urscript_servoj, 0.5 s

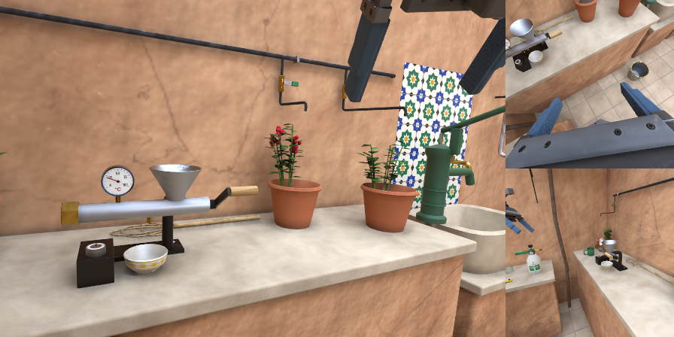R joints -92 -18 110 -24 51 -153, 78 377 1196, 29 60 -74, 94 -32 12, 110. Camera -184 179 1146, 43 89 -13, 90 -43 5
servoj([-1.6015, -0.3057, 1.9275, -0.4149, 0.8898, -2.6752])
rq_move(0)

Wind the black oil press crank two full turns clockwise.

servoj([-1.5813, -0.1592, 1.9948, -0.8779, 0.4988, -1.8629])
